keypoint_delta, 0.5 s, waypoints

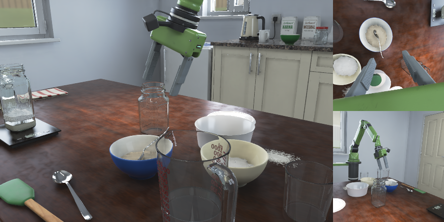R -16 139 643, -35 93 9, -74 -33 58, 70. Camera 336, 0 30 95, 100 2 0

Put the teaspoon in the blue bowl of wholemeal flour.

done
